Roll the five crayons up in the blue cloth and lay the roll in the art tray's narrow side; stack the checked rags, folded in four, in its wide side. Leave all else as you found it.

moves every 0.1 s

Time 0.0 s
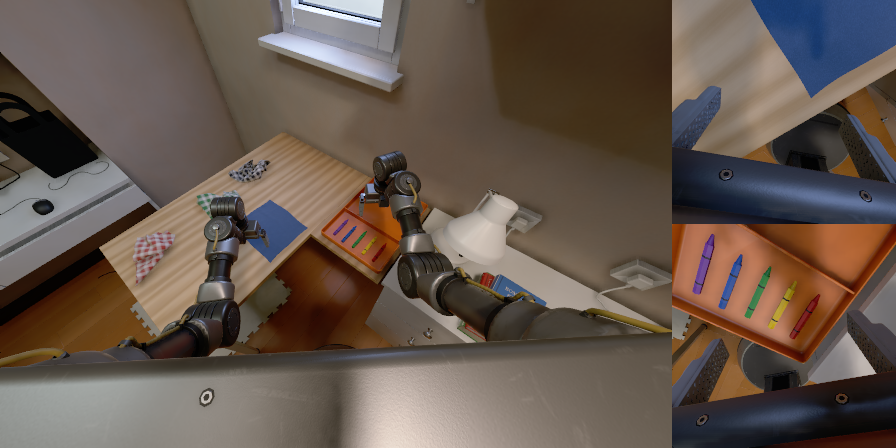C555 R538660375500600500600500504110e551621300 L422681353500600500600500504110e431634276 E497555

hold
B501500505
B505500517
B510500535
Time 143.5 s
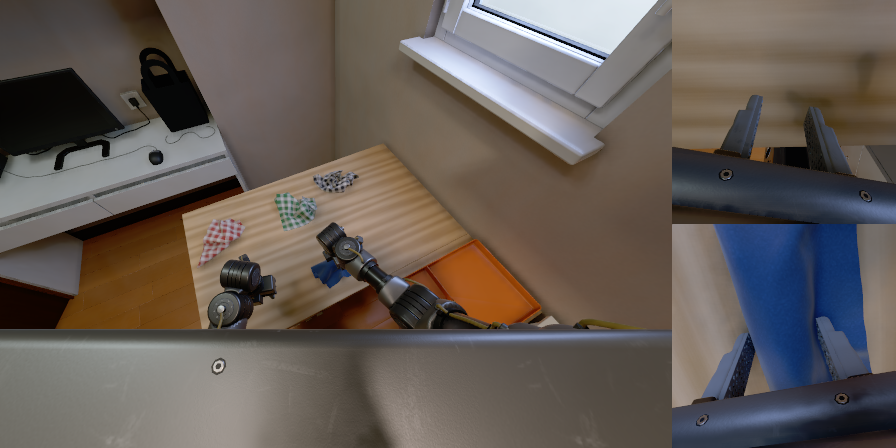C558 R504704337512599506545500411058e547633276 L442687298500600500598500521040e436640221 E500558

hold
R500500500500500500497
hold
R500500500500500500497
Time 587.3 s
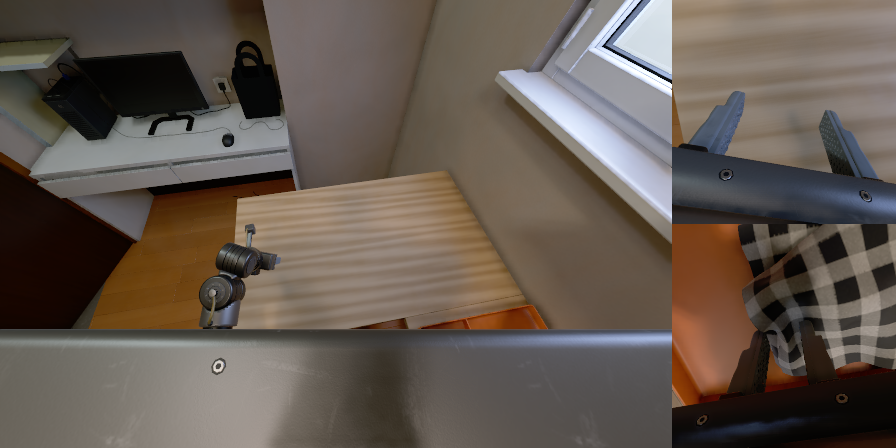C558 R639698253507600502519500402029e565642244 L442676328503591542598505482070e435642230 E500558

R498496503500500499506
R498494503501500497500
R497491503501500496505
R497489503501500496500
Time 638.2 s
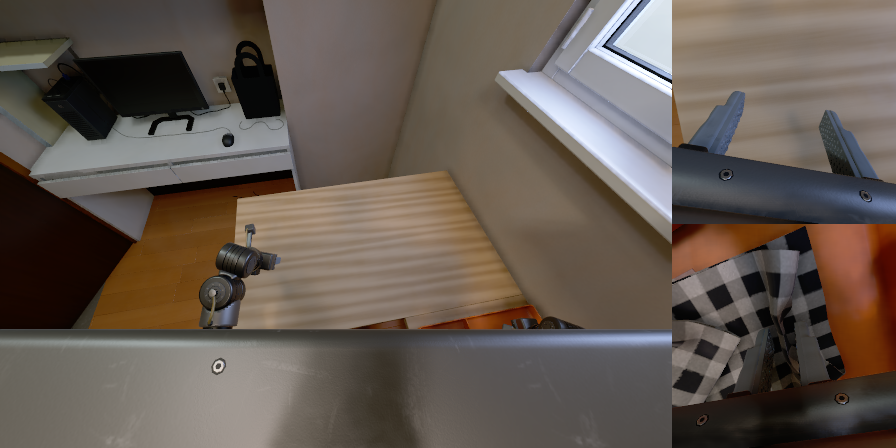C558 R641707266500600500504500600021e576642237 L442676328503591542598505482070e435642230 E500558

hold
R500500500500499500496
hold
R500499500500500500497
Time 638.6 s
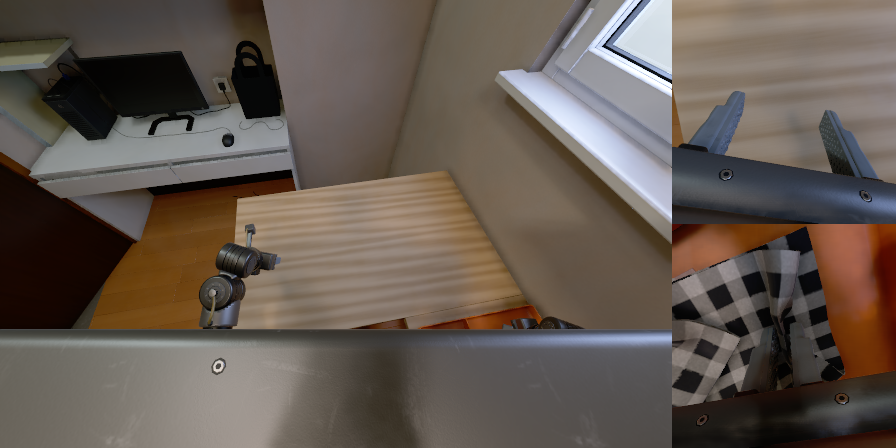C558 R641707266500600500503500600013e577642237 L442676328503591542598505482070e435642230 E500558

hold
R500500500500500500497
hold
hold
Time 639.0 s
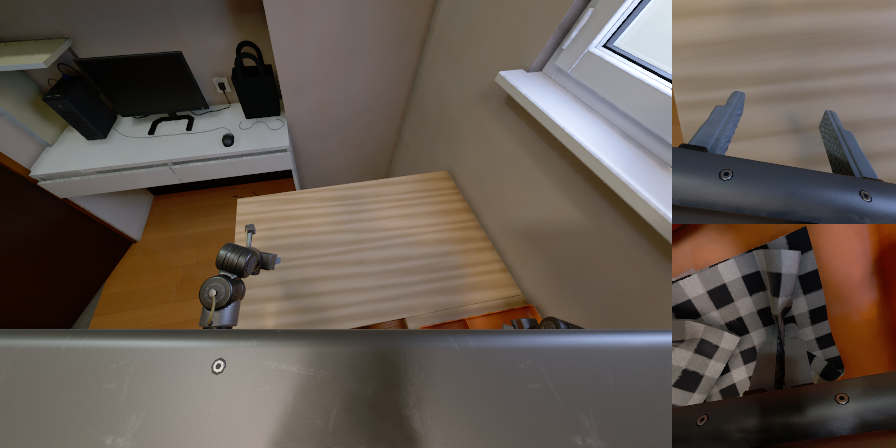C558 R641707266500600500504500600004e577642237 L442676328503591542598505482070e435642230 E500558

hold
R500500500500500500497
hold
R499500500500500500504
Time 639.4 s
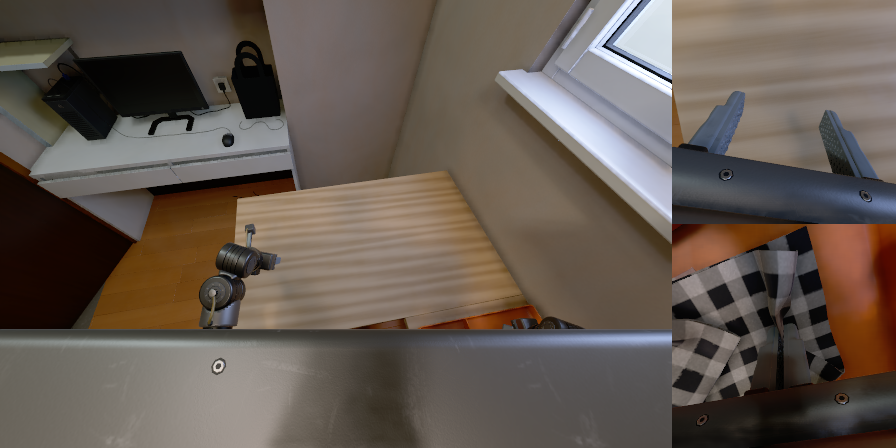C558 R641707266500600500504500600002e577641237 L442676328503591542598505482070e435642230 E500558

hold
R500500500500500500497
hold
hold
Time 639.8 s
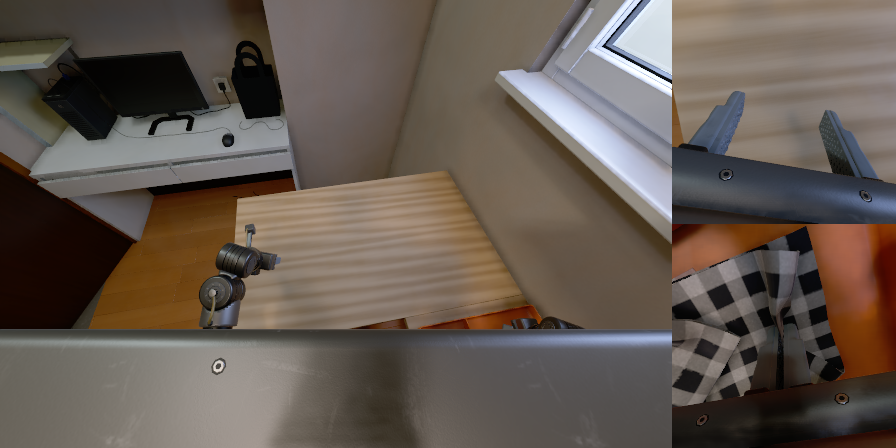C558 R641707266500600500504500600002e577642237 L442676328503591542598505482070e435642230 E500558

R500500500500500500506
hold
hold
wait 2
R500498500502500500500
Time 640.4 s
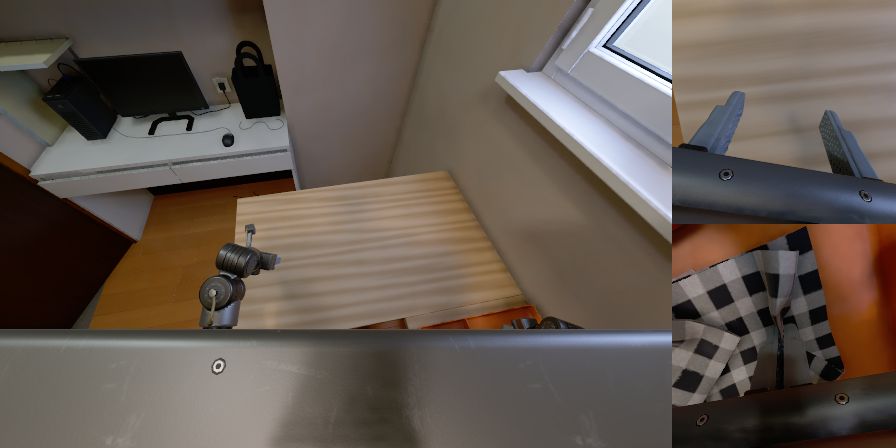C558 R641707266500600500504500600002e577642237 L442676328503591542598505482070e435642230 E500558

R500495501506500500500
R500493501510500500500
R500492501513500499500e489499534
R500494501514500499500e494497538
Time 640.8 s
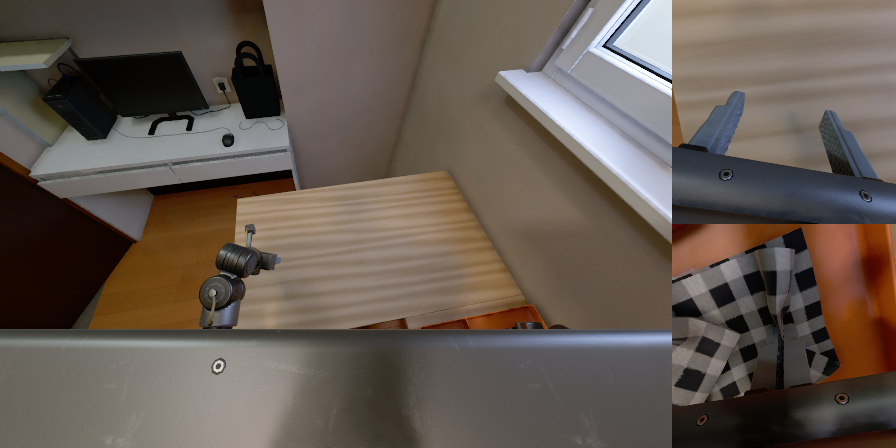C558 R641704266501599513503487599002e573642246 L442676328503591542598505482070e434642230 E500558

R499497502514500500500e501495538
R500500502513500500500e508493536
R500501501513500500500
R500502500509500500500e510494524
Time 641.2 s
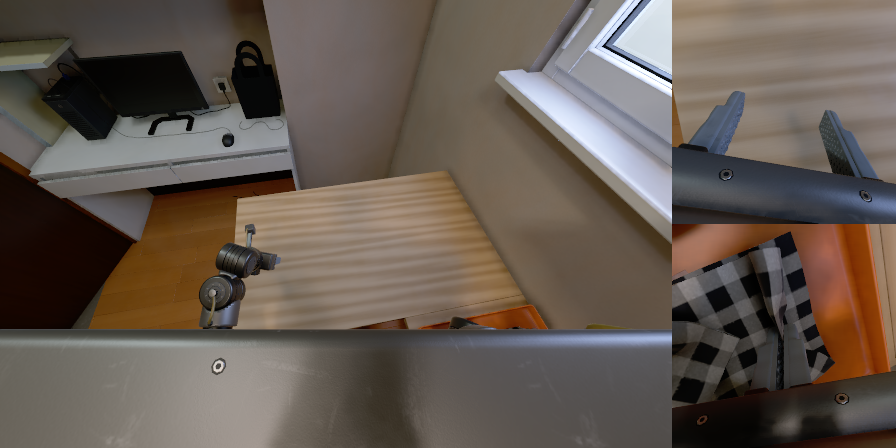C558 R641704267501595532503468595002e576639261 L442676328503591542598505482070e435642230 E500558

R499503500505501500500
R499503499501501500500
R499504497
R500503497499500500500
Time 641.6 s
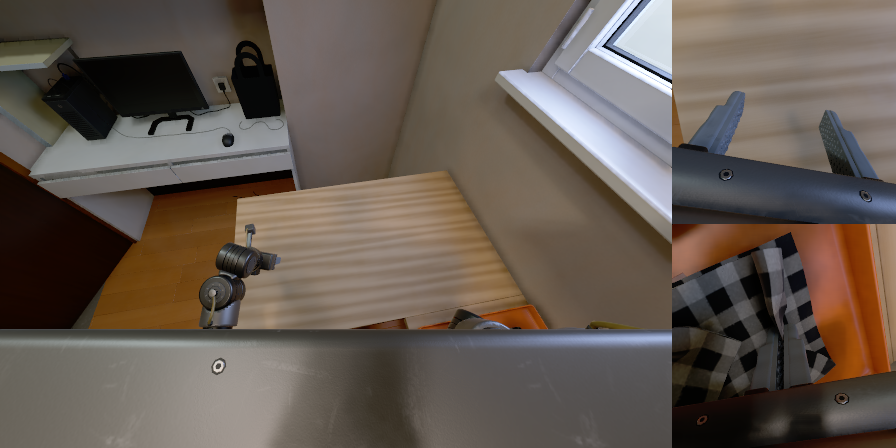C558 R641705266502593536504464593002e576639263 L442676328503591542598505482070e434642230 E500558

R501503497497500500500
R501503496495500500500
R500502496495500500500
R499502496494500500500
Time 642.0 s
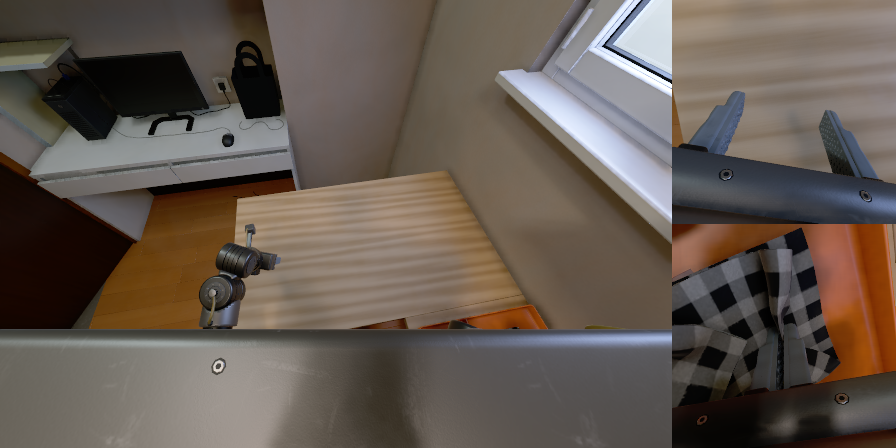C558 R641706265501595531504469595002e573640257 L442676328503591542598505482070e434642230 E500558

R500501496494500500500
R499501496494500500500
R500501497495500500500
R500501499496500500500
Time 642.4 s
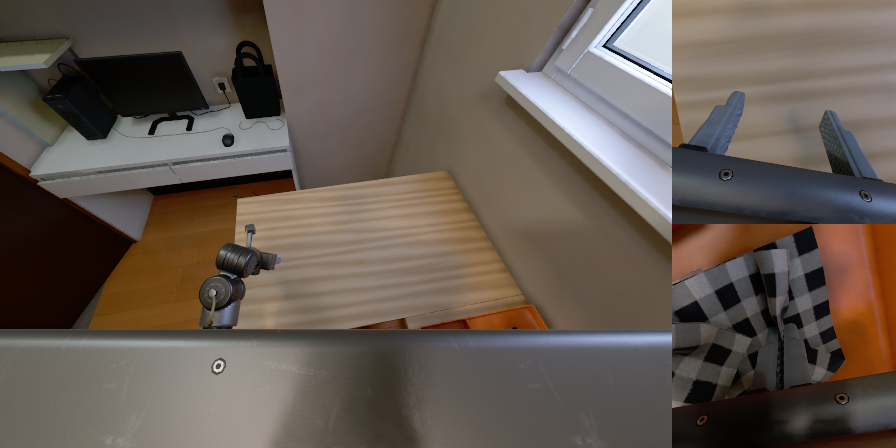C558 R641707264501598522504478597002e571641251 L442676328503591542598505482070e435642230 E500558

hold
hold
hold
R500501499496500500500
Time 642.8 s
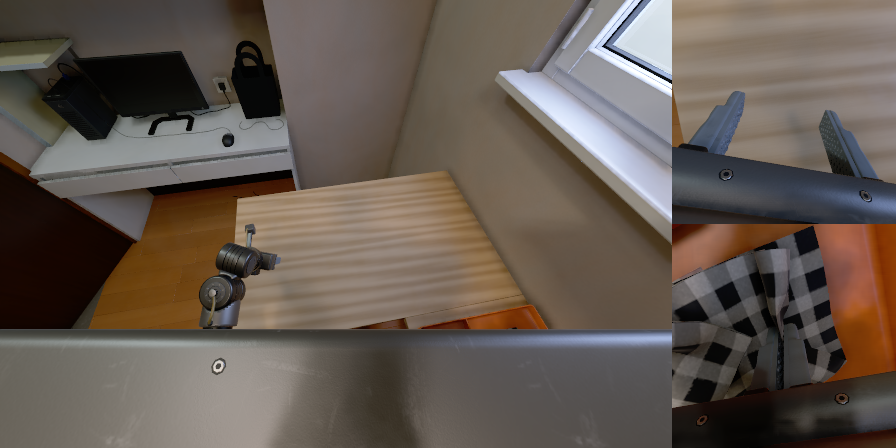C558 R641707263501598521504479598002e571641250 L442676328503591542598505482070e435642230 E500558

R500501499491500500500
R500501499489500500500
R500502500490500501510
R500502501493500501506
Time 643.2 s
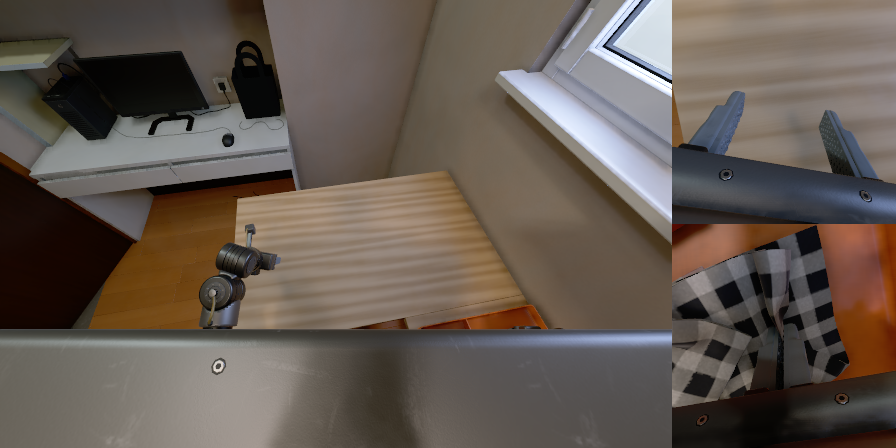C558 R641707264501600508504492600002e571642242 L442676328503591542598505482070e435642230 E500558

R500502502497500500512
R500500504
R500499505500500500514
R500499505
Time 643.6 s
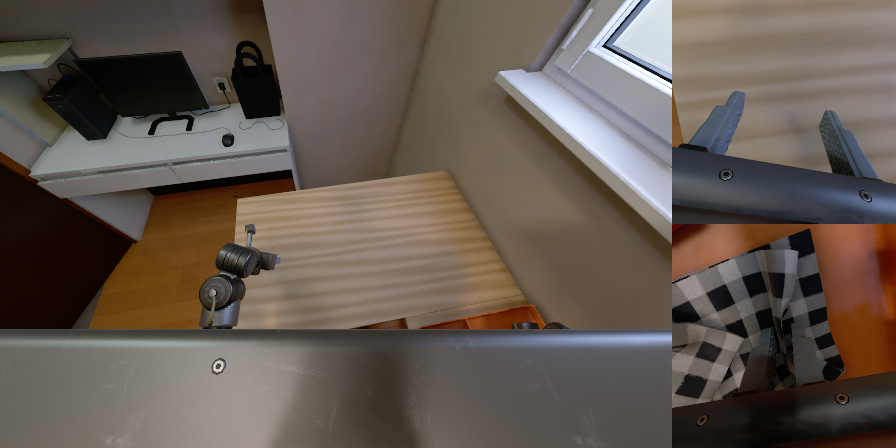C558 R641707265501600505504495600021e572642240 L442676328503591542598505482070e435642230 E500558

R501500505500500500507
R500500504
R500500504500500500506
R500499504
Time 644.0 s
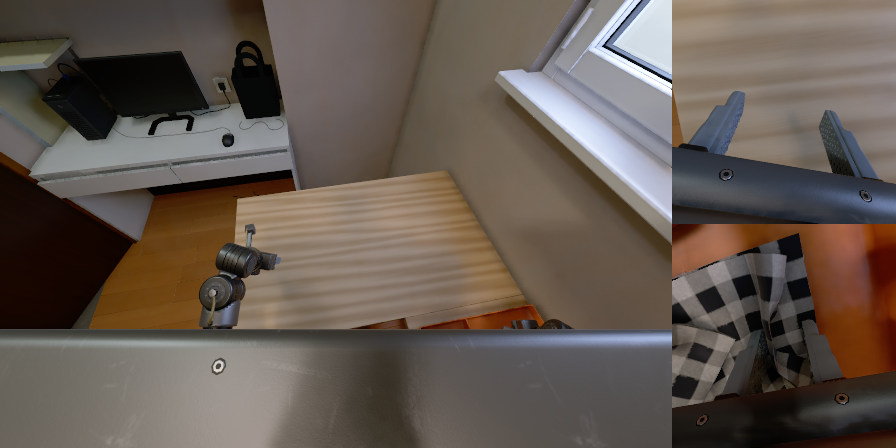C558 R641707266500600505504495600034e572642240 L442676328503591542598505482070e434642230 E500558

R500499504500500500506
R500500504
R500500504500500500506
R500500503
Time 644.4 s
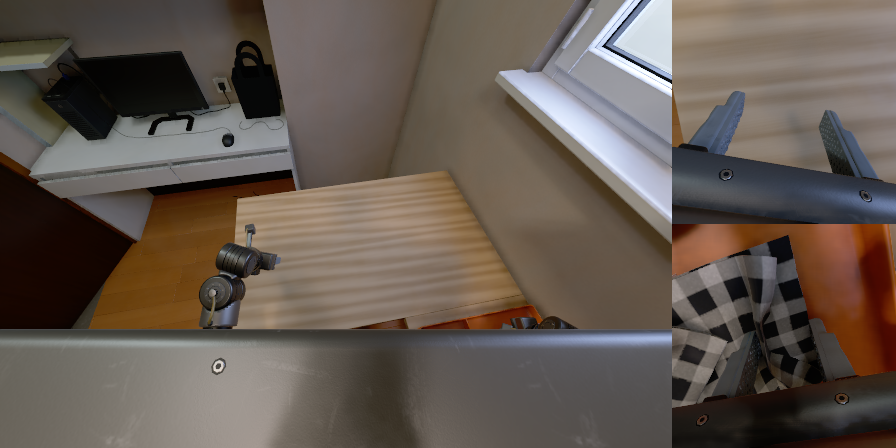C558 R641707268500600505504495600046e573642240 L442676328503591542598505482070e435642230 E500558

R500500502
R500500501
R500501501499500500500
R500502501498500500500
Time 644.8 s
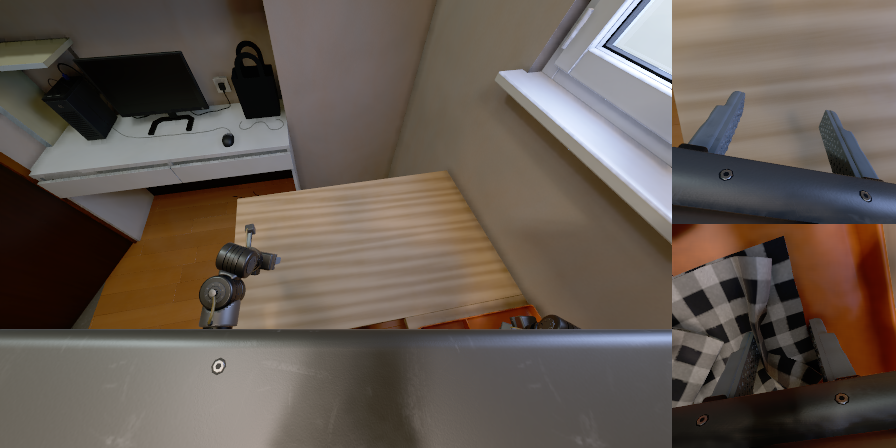C558 R641707269500600504504496600046e573642240 L442676328503591542598505482070e435642230 E500558

R500502500497500500500
R500502499497500500500
R500503499497500500500
hold
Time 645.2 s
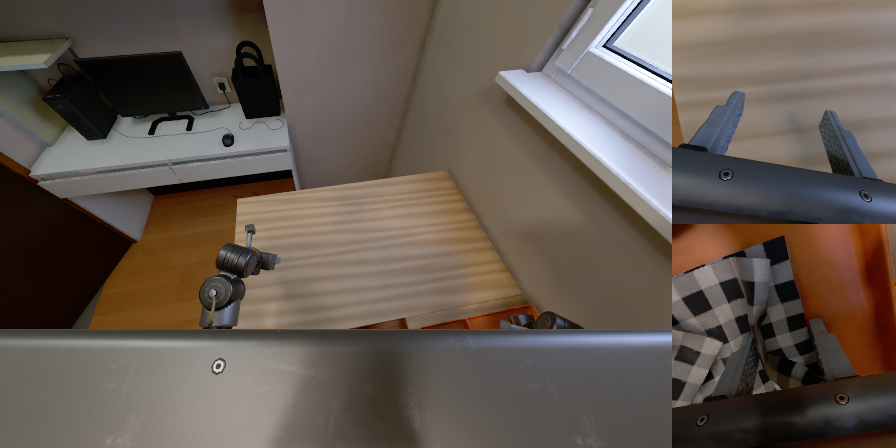C558 R641708269501600500504500600046e575642237 L442676328503591542598505482070e435642230 E500558

R500503500498500500500
hold
hold
hold
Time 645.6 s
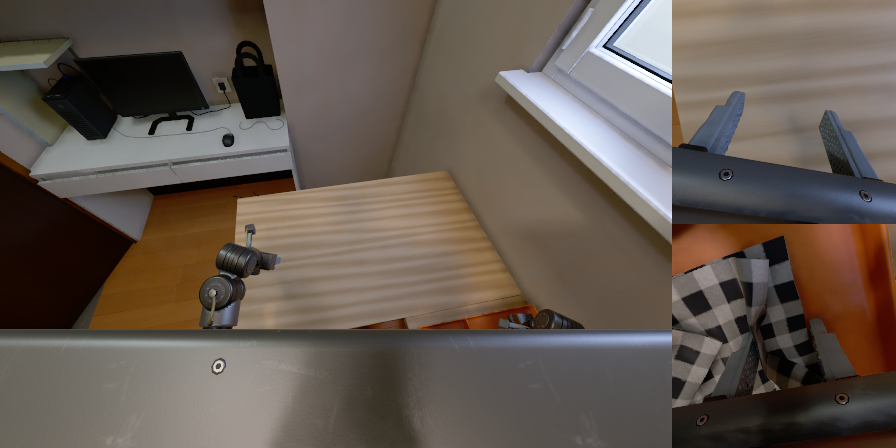C558 R641708269501600498504502600046e576642237 L442676328503591542598505482070e435642230 E500558

R500502500501500500497
R500502499
hold
hold
hold
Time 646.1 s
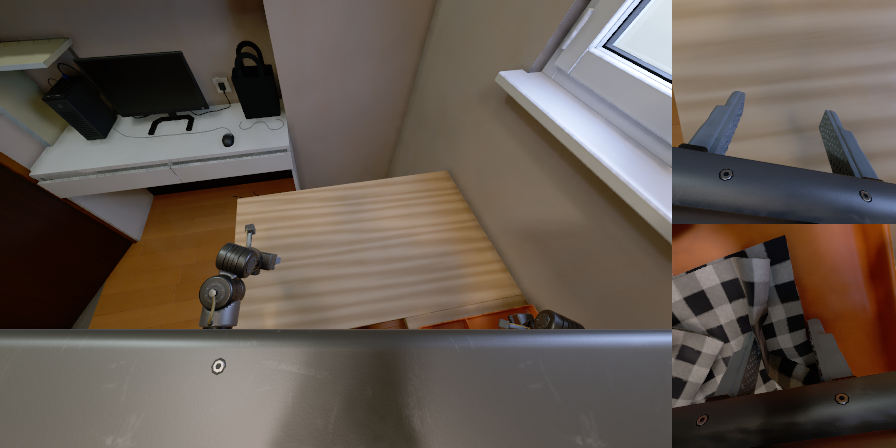C558 R641708269501600498504502600043e576642237 L442676328503591542598505482070e435642230 E500558

hold
hold
R500502499
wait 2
R500502500500500501496
R500502499
R500502498
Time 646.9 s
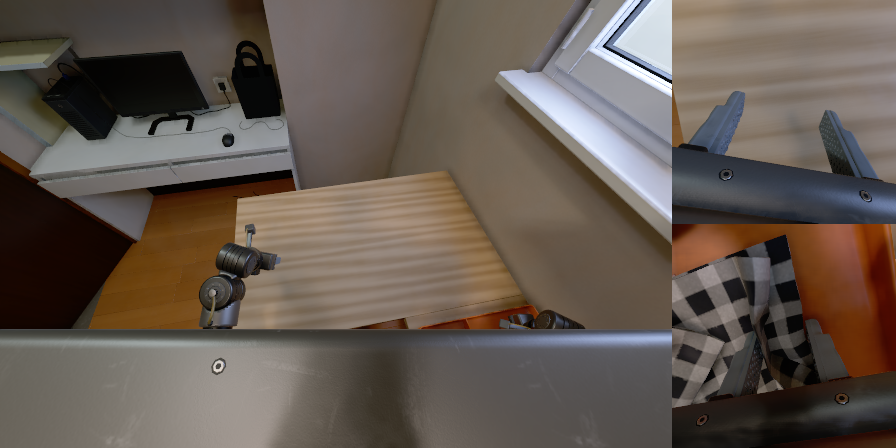C558 R641708268500600498504502600039e576642237 L442676328503591542598505482070e435642230 E500558

R500502499501500500497
R500502498
R500502498500500500497
R500502497
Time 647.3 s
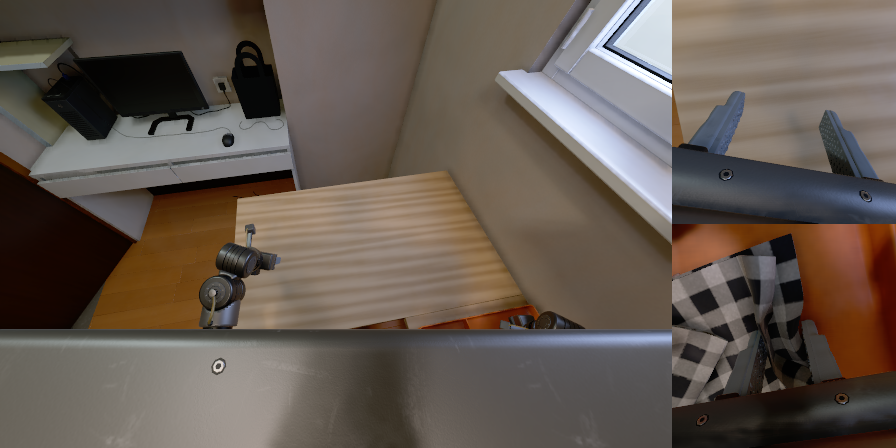C558 R641708268500600498504502600033e576642237 L442676328503591542598505482070e435642230 E500558

R500502498500500500497
R499502498
R499502498500500500497
hold
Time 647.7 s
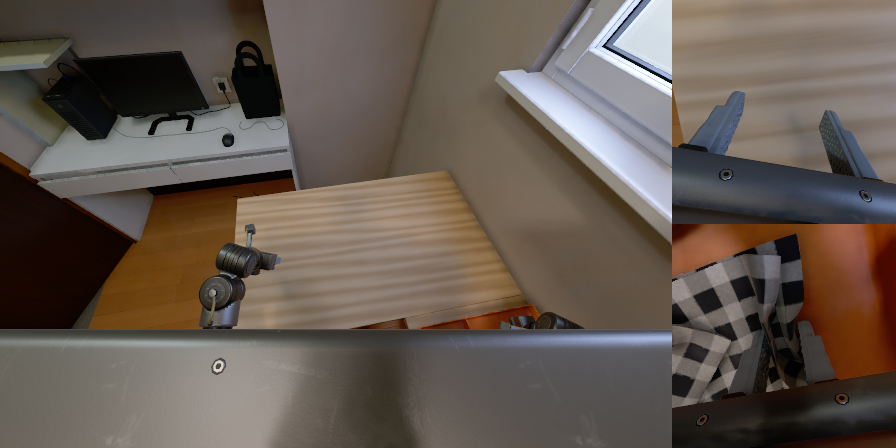C558 R641708267500600498504502600026e575642236 L442676328503591542598505482070e435642230 E500558

hold
hold
hold
R500502499500500500497
R500502498
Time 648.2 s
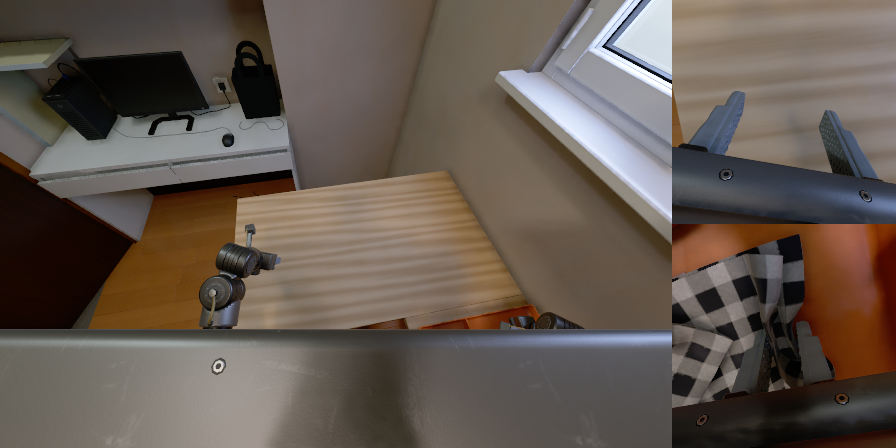C558 R641708267500600497504503600023e576642236 L442676328503591542598505482070e435642230 E500558

R500502498500500500496
R499502497
R499502497500500500496
R500502496
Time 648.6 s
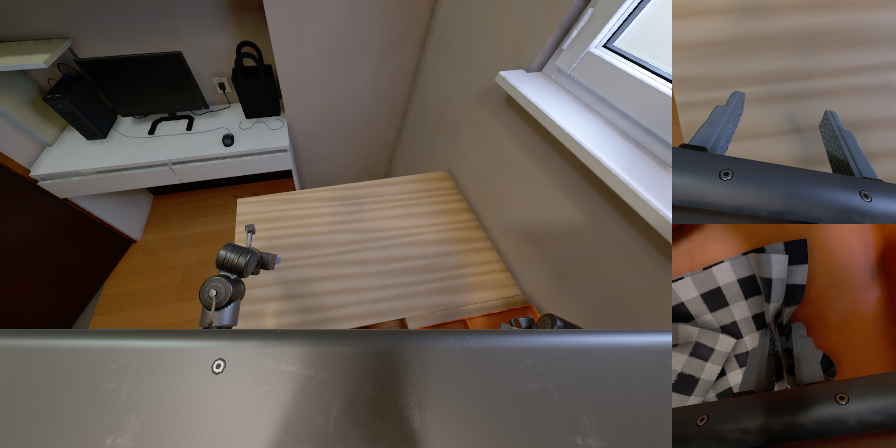C558 R641708266501600497504503600016e575642236 L442676328503591542598505482070e435642230 E500558

R500502496499500500497
R499502496
R500502496499500500497
hold
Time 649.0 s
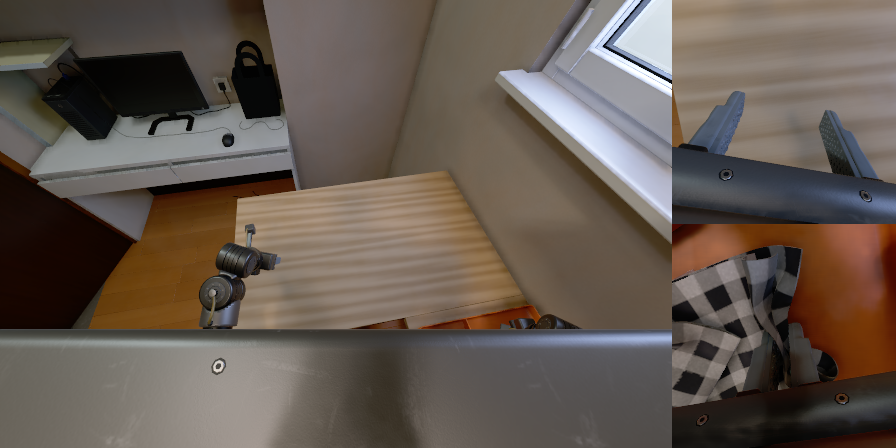C558 R641708265501600496504504600011e575642235 L442676328503591542598505482070e435642230 E500558

R500502497499500501497
R499502497
R499502497500500500497
R499502497500500500500
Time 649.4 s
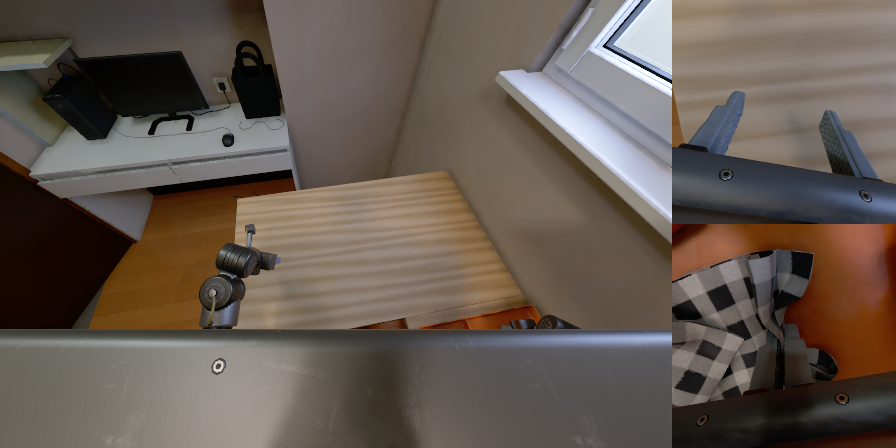C558 R641708264501600496504504600004e575642235 L442676328503591542598505482070e435642230 E500558

hold
hold
R500502499
R500502499500500500506
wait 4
R500501499
hold
hold
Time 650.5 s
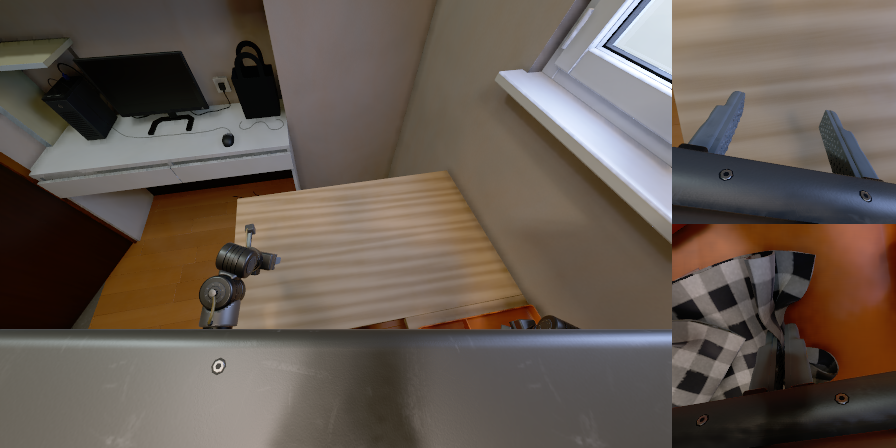C558 R641708264501600496504504600004e575642235 L442676328503591542598505482070e435642230 E500558

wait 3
R500499499
R500496499501500500500
R500493500502500500500
R500490500502500500500
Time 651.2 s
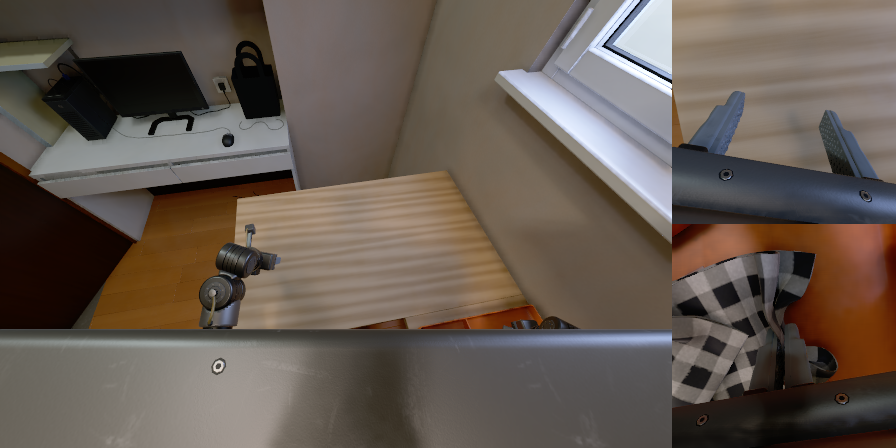C558 R641706264500600497504503600004e573642237 L442676328503591542598505482070e434642230 E500558

R500488501
R499487501501500500500
R500487502
R500487502501500500500
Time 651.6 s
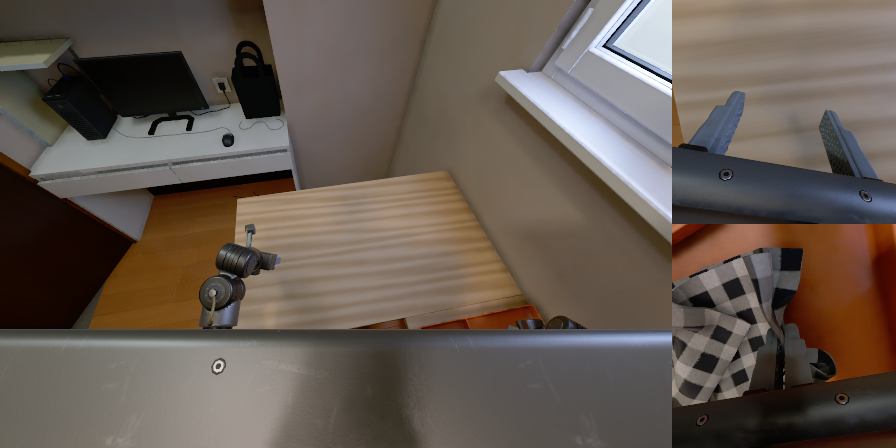C558 R641701264501600499504501600004e571642243 L442676328503591542598505482070e435642230 E500558

R500489502
R500492501
hold
R500498500
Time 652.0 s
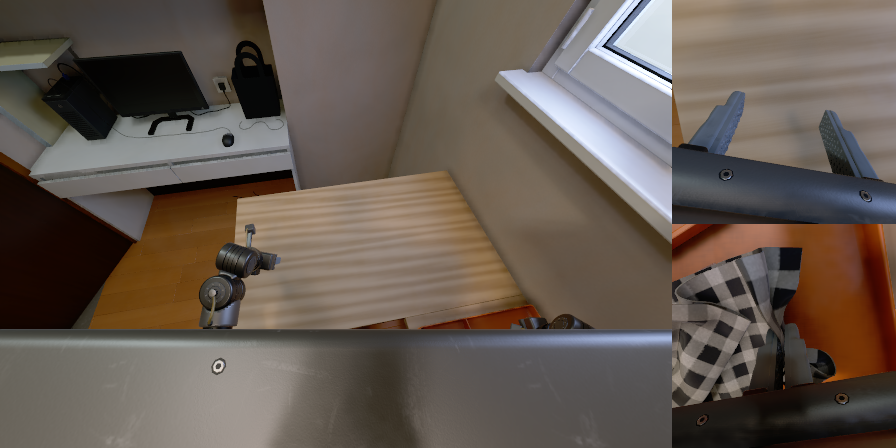C558 R641698265500600499504501600004e570642247 L442676328503591542598505482070e435642230 E500558

hold
hold
hold
Re497500498
Re495501496
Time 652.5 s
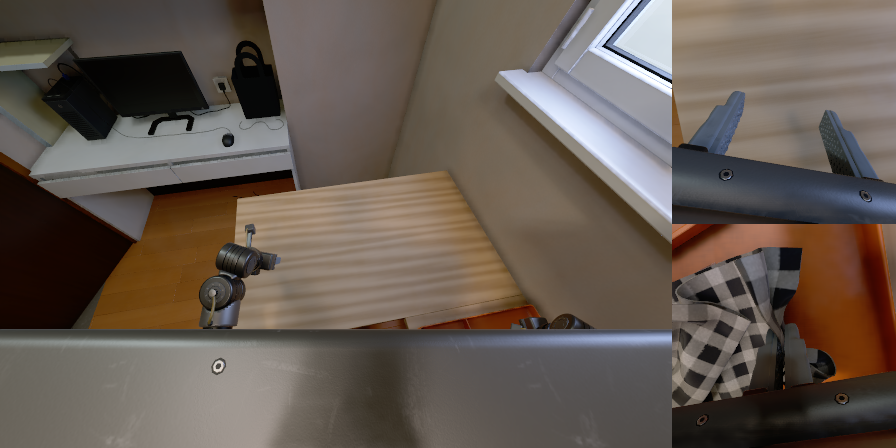C558 R641698265500600499504501600004e570642247 L442676328503591542598505482070e435642230 E500558

Re494501494
Re494500492
Re495500492
R500499501501500499500e495500493
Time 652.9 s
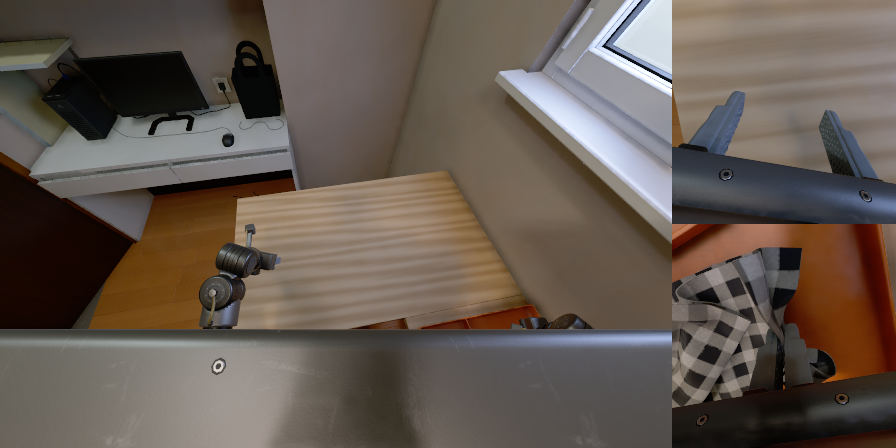C558 R641698265500600499504501600004e568642244 L442675328503591542598505482070e435642230 E500558

R499490504502499496500e489500496
R498479510504498492500
R497469516505496488500
R496464521506496487500
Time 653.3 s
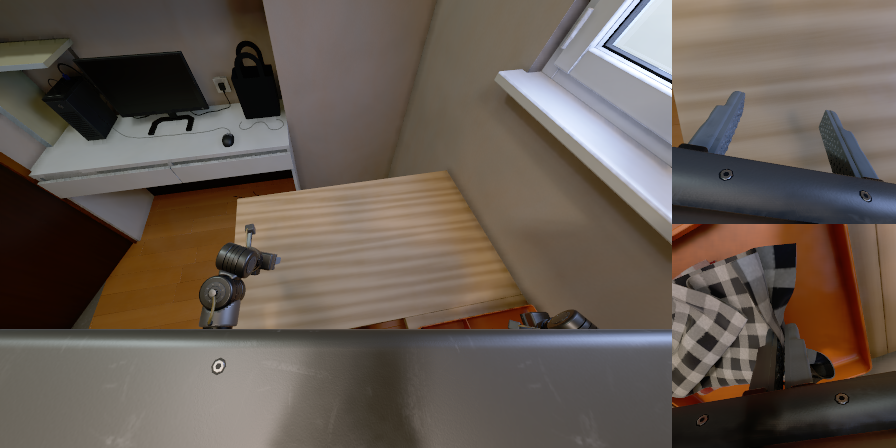C558 R640691268510599504501496600004e561642244 L442676328503591542598505482070e434642230 E500558

R496467523506496490500
R497474525507496494500
R497480526507496496500
R496482528507497496500
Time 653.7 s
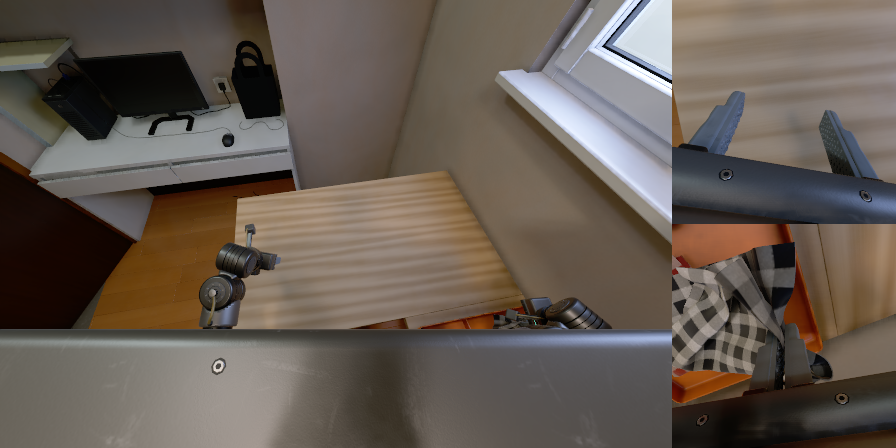C558 R638678279521597515493486599004e555641250 L442676328503591542598505482070e434642230 E500558

R495482529506497496500
R494482530506497496500
R494483530506497496500e496499503
R495484532506496497500e498500501
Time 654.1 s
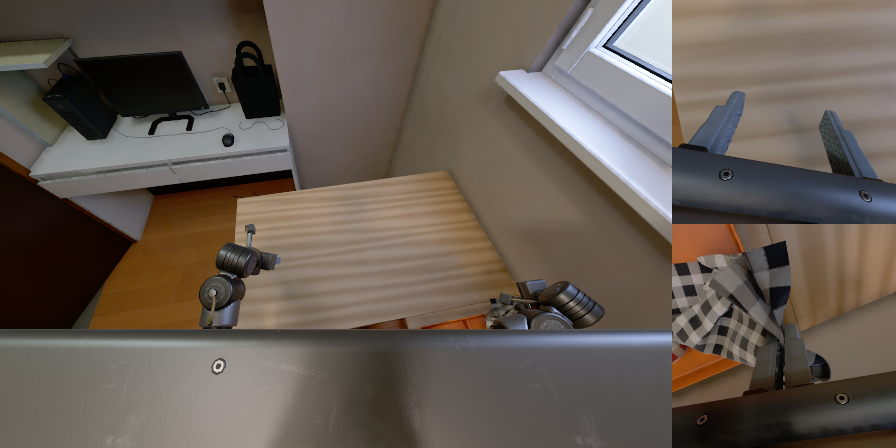C558 R636671292526594524488478597004e553640254 L442676328503591542598505482070e435642230 E500558

R495484532506496498500e500499508
R494483533506497499500e500497517
R493483534505497500500e501496520
R493483535505496501500e503496520
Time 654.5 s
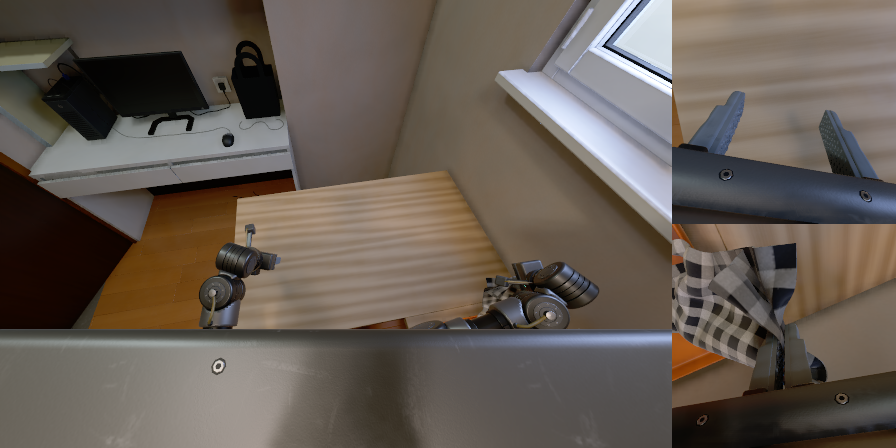C558 R634665303526591531484472595004e553639258 L442675328503591542598505482070e435642230 E500558

R494483536506496501500e505497516
R494484536506497501500e506497514
R494485536505497501500e506497515
R493484538505497500500e507496517
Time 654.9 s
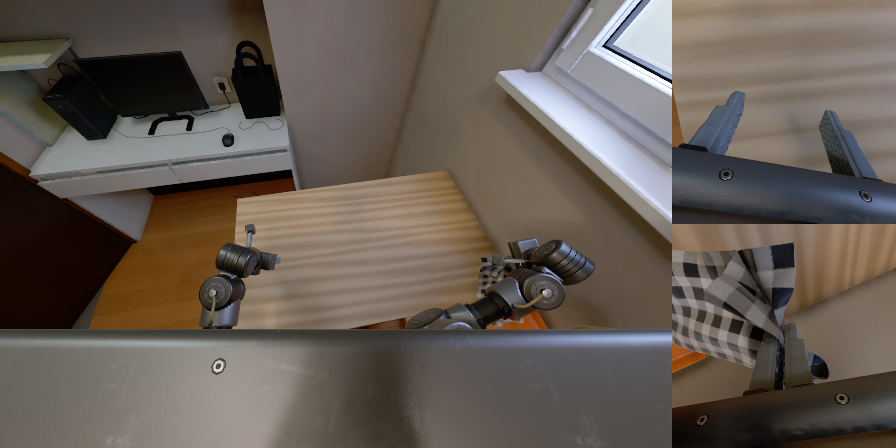C558 R631657320522589540480464591004e556638264 L442675328503591542598505482070e435642230 E500558

R493485538505497500500e507496516
R493485539505497501500
R493485541505497502500
R492485544504498503500
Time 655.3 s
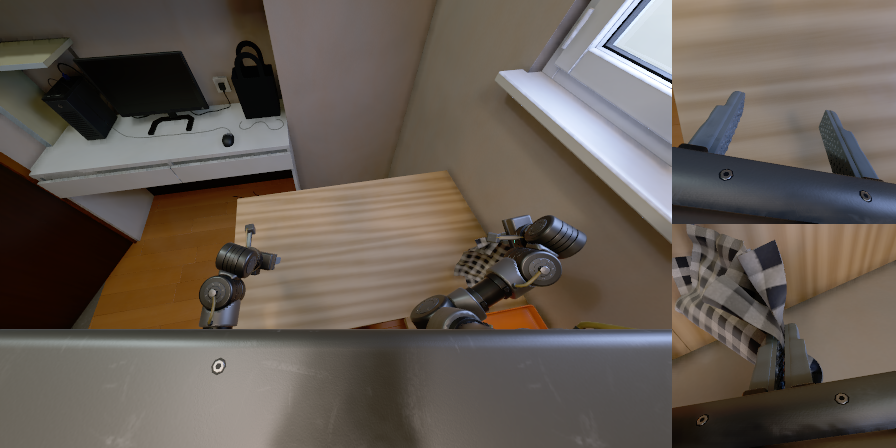C558 R629652334520587546477459588004e560637271 L442675328503591542598505482070e435642230 E500558

R492486547503499503500
R491485550503499504500
R491485550504498504500
R490485550504498504500
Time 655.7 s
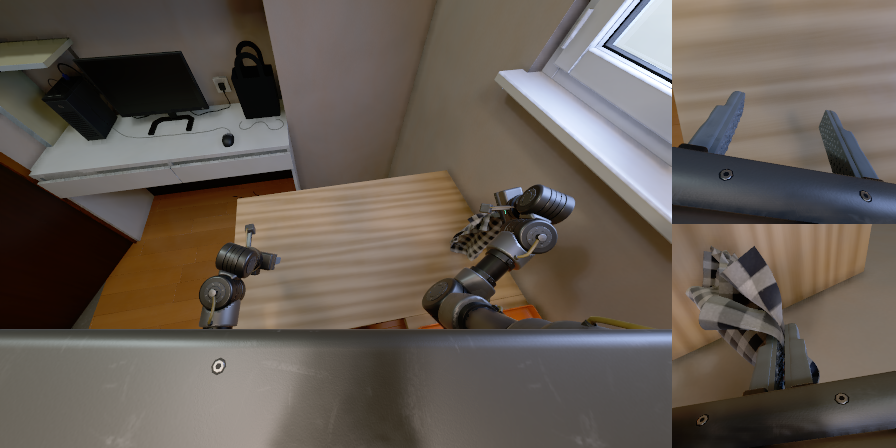C558 R625646354515586550478454586004e567633279 L442675328503591542598505482070e434642230 E500558

R491487545503499503500
R492489539503499503500
R495491530503499503500
R496494519502499502500
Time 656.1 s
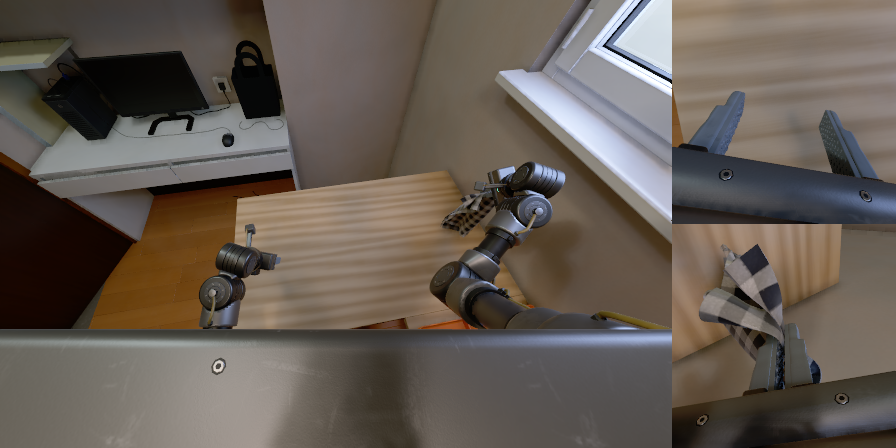C558 R622642371510584553479450584004e572628288 L442676328503591542598505482070e435642230 E500558

R498496510
R499498503501500501500
R500499500
hold
